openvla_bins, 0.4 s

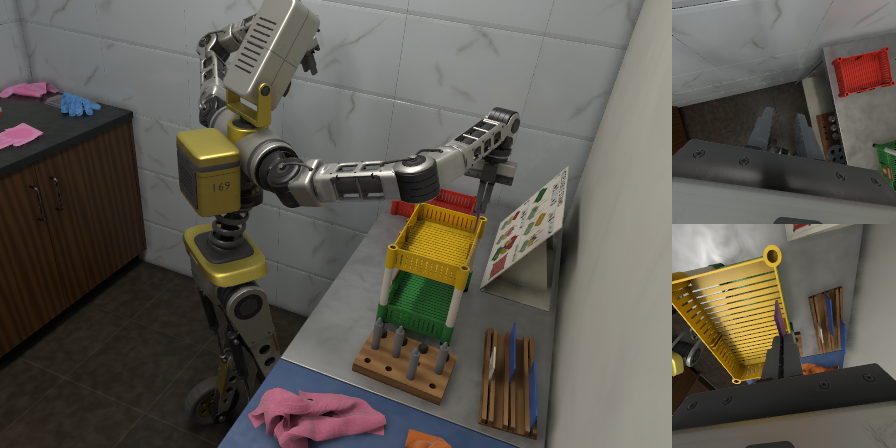R 352 -41 1315, -14 92 37, 93 25 -27, 3. L -85 -504 1762, 23 65 73, 67 43 -60, 30. Base. Camera 936, 9 -85 -52

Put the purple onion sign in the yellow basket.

67 99 149 128 129 129 0 128 128 128 128 128 128 69 128 128 128
